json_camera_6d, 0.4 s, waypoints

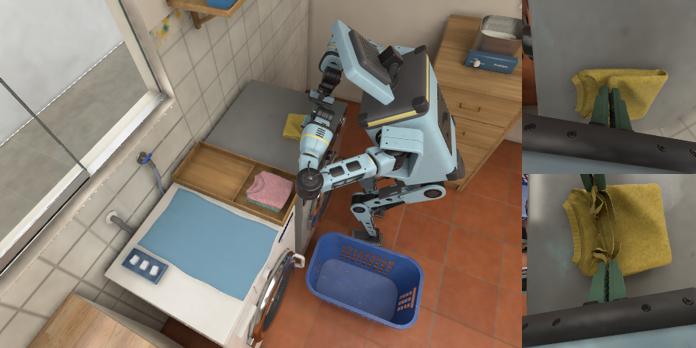R 254 -286 1541, -29 73 61, -95 -29 -10, 3. L 224 -192 1478, -13 21 97, -92 -38 -4, 5. Base. Camera 2023, -10 -57 -82
{"right": {"position": [0.254, -0.286, 1.541], "rotation": [-0.104, 0.611, -0.785, -0.950, -0.294, -0.104], "gripper": 0.003}, "left": {"position": [0.224, -0.192, 1.478], "rotation": [-0.363, 0.900, -0.242, -0.922, -0.384, -0.045], "gripper": 0.005}, "base": [0.000, 0.000, 0.000]}

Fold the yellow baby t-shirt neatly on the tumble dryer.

{"right": {"position": [0.263, -0.276, 1.552], "rotation": [-0.052, 0.625, -0.779, -0.953, -0.263, -0.148], "gripper": 0.004}, "left": {"position": [0.233, -0.182, 1.488], "rotation": [-0.409, 0.880, -0.244, -0.901, -0.431, -0.044], "gripper": 0.006}, "base": [0.000, 0.000, 0.000]}
